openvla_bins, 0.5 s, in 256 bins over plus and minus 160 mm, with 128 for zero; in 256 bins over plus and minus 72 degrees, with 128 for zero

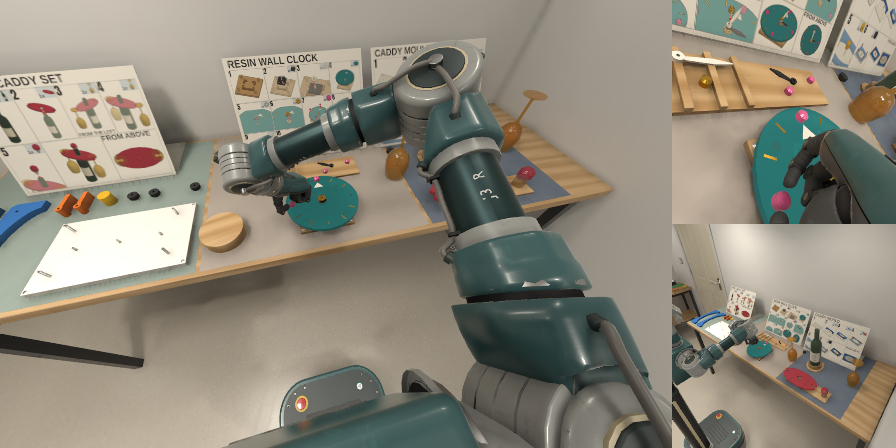R -115 -50 606, 1 62 79, 59 -64 49, 12, tips 17 27 107, 18 65 107, 7 44 66, -10 42 58, -22 40 53. Base. Head -14 53. Camera 494, 0 -60 -80

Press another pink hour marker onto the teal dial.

145 89 117 128 128 128 31 128 128 128 128 128 128 128 128 131 128 127 132 129 128 129 128 128 128 128 128
